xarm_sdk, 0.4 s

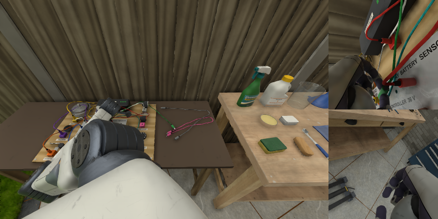R 392 -471 1092, 0 0 -100, 100 0 0, 6, tips 18 32 106, 18 62 108, 7 44 74, -10 40 66, -22 39 59. L 40 687 878, -55 12 -83, -27 -96 4, 1, tips 18 -36 106, 19 -59 108, 6 -45 63, -10 -41 57, -22 -41 51. Base. Head 58 43. Camera 93 70 1447, 38 62 -69, 85 -52 0
right.set_servo_cartesian([392.2, -470.9, 1092.4, -179.7, 0.2, 89.9])
right.set_gripper_position(57)
right.move_thumb(18.1, 31.5, 106.2)
right.move_index(18.2, 62.4, 107.9)
right.move_middle(6.6, 43.5, 73.9)
right.move_ring(-9.8, 40.3, 66.0)
right.move_little(-21.5, 39.5, 59.4)
left.set_servo_cartesian([39.8, 686.7, 877.8, 177.0, 33.9, -17.6])
left.set_gripper_position(11)
left.move_thumb(18.0, -35.5, 106.3)
left.move_index(19.1, -59.0, 107.6)
left.move_middle(6.5, -44.5, 62.8)
left.move_ring(-9.6, -41.3, 56.8)
left.move_little(-21.5, -40.7, 51.3)
base.move(0.0, 0.0, 0.0)
head.move(58.4, 43.5)

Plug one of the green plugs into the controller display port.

right.set_servo_cartesian([392.1, -470.8, 1091.8, -179.7, 0.2, 89.9])
right.set_gripper_position(59)
right.move_thumb(18.0, 31.3, 106.3)
right.move_index(18.2, 62.0, 107.4)
right.move_middle(6.6, 43.9, 73.6)
right.move_ring(-9.8, 40.2, 65.6)
right.move_little(-21.5, 39.5, 59.2)
left.set_servo_cartesian([42.0, 686.8, 904.3, 174.7, 24.0, -26.0])
left.set_gripper_position(0)
left.move_thumb(18.4, -42.1, 102.3)
left.move_index(19.6, -53.0, 104.5)
left.move_middle(6.5, -44.9, 62.7)
left.move_ring(-10.6, -42.3, 55.9)
left.move_little(-21.4, -41.5, 50.4)
head.move(58.3, 43.5)
